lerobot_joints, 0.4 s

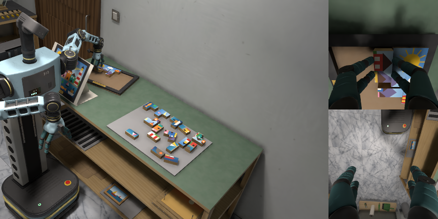R joints 113 47 -97 101 -73 97 144, 461 -191 291, 0 0 -100, 0 100 0, 112, tips 19 -66 131, 19 66 131, -19 66 131, -19 -66 131. L joints 76 133 -133 49 -42 61 -1, -165 720 57, 1 0 -100, -17 99 0, 34, tips 18 25 130, 19 -26 131, -19 -25 131, -19 25 131. Torso joints 699. Base. Camera 1325 -835 1301, -38 71 -59, 82 56 15
{"right_j1.pos": 113.1, "right_j2.pos": 47.5, "right_j3.pos": -96.8, "right_j4.pos": 101.1, "right_j5.pos": -72.7, "right_j6.pos": 97.1, "right_j7.pos": 143.8, "right_grip.pos": 100, "right_thumb_x.pos": 18.6, "right_thumb_y.pos": -65.9, "right_thumb_z.pos": 131.2, "right_index_x.pos": 18.6, "right_index_y.pos": 65.7, "right_index_z.pos": 131.2, "right_middle_x.pos": -18.6, "right_middle_y.pos": 65.7, "right_middle_z.pos": 131.2, "right_ring_x.pos": -18.6, "right_ring_y.pos": -65.7, "right_ring_z.pos": 131.2, "left_j1.pos": 76.0, "left_j2.pos": 132.5, "left_j3.pos": -132.9, "left_j4.pos": 49.3, "left_j5.pos": -42.2, "left_j6.pos": 60.5, "left_j7.pos": -0.8, "left_grip.pos": 31, "left_thumb_x.pos": 18.3, "left_thumb_y.pos": 24.9, "left_thumb_z.pos": 130.5, "left_index_x.pos": 18.6, "left_index_y.pos": -25.7, "left_index_z.pos": 130.8, "left_middle_x.pos": -18.6, "left_middle_y.pos": -25.5, "left_middle_z.pos": 131.0, "left_ring_x.pos": -18.6, "left_ring_y.pos": 25.0, "left_ring_z.pos": 130.8, "t1.pos": 699.3, "forward.pos": 0.0, "left.pos": 0.0, "turn_left.pos": 0.0}

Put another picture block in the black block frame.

{"right_j1.pos": 113.1, "right_j2.pos": 47.5, "right_j3.pos": -96.8, "right_j4.pos": 101.1, "right_j5.pos": -72.7, "right_j6.pos": 97.1, "right_j7.pos": 143.8, "right_grip.pos": 100, "right_thumb_x.pos": 18.6, "right_thumb_y.pos": -65.8, "right_thumb_z.pos": 131.2, "right_index_x.pos": 18.6, "right_index_y.pos": 65.7, "right_index_z.pos": 131.2, "right_middle_x.pos": -18.6, "right_middle_y.pos": 65.7, "right_middle_z.pos": 131.2, "right_ring_x.pos": -18.6, "right_ring_y.pos": -65.7, "right_ring_z.pos": 131.2, "left_j1.pos": 78.7, "left_j2.pos": 131.4, "left_j3.pos": -134.7, "left_j4.pos": 46.4, "left_j5.pos": -42.4, "left_j6.pos": 61.0, "left_j7.pos": -1.6, "left_grip.pos": 17, "left_thumb_x.pos": 18.3, "left_thumb_y.pos": 18.9, "left_thumb_z.pos": 129.5, "left_index_x.pos": 18.6, "left_index_y.pos": -14.7, "left_index_z.pos": 127.8, "left_middle_x.pos": -18.6, "left_middle_y.pos": -14.5, "left_middle_z.pos": 128.0, "left_ring_x.pos": -18.6, "left_ring_y.pos": 15.0, "left_ring_z.pos": 127.8, "t1.pos": 699.3, "forward.pos": 0.0, "left.pos": -0.1, "turn_left.pos": 0.0}
